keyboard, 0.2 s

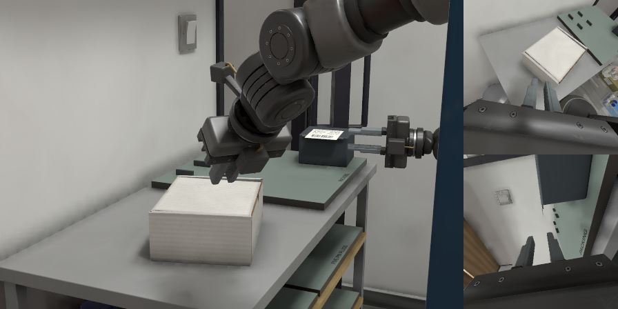R 277 320 1428, -97 -1 24, 1 100 9, 26. L -12 249 887, -30 70 65, 91 0 41, 14. Base. Camera 424, 0 24 97, 100 0 0

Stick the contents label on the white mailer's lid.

R> d10 f2 w21 k4 e3 l2
